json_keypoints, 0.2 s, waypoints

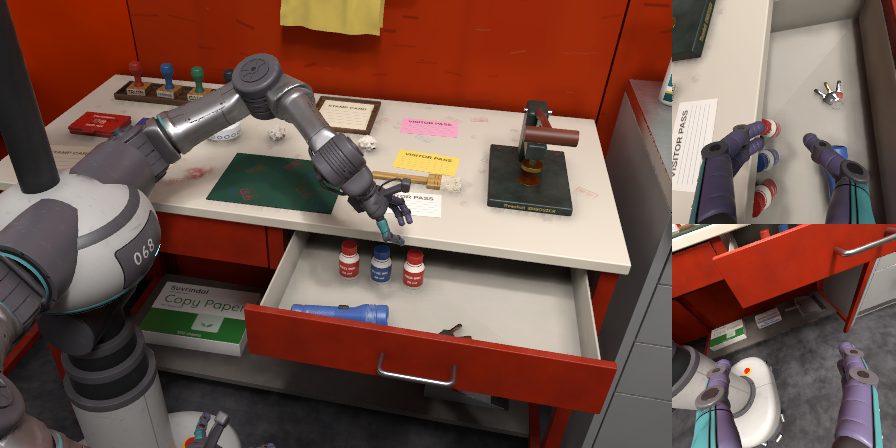R 303 -164 52, 14 85 -51, 96 -25 -14, 83, tips 0 -50 96, 8 49 97, -8 49 97. L 469 188 165, 57 21 -80, -2 -96 -27, 31, tips 0 21 96, 8 -21 97, -8 -21 96. Camera 542 -629 757, -18 79 -58, 98 22 0
{"right": {"points": [286.0, -265.4, 113.7, 253.4, -151.2, 59.3, 352.3, -176.6, 44.6], "thumb": [0.0, -49.8, 96.1], "index": [7.6, 49.0, 96.9], "middle": [-7.6, 49.0, 96.9]}, "left": {"points": [400.7, 162.5, 260.7, 468.1, 163.8, 158.3, 469.1, 212.5, 172.0], "thumb": [0.0, 21.3, 95.7], "index": [7.6, -20.6, 96.7], "middle": [-7.6, -20.7, 96.4]}}

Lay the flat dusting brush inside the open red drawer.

{"right": {"points": [286.3, -265.6, 113.7, 253.8, -151.5, 59.3, 352.7, -176.9, 44.7]}, "left": {"points": [402.1, 267.3, 274.0, 465.6, 265.3, 169.1, 466.7, 314.9, 181.2], "thumb": [0.0, 22.0, 95.3], "index": [7.6, -20.9, 96.5], "middle": [-7.6, -20.8, 96.4]}}
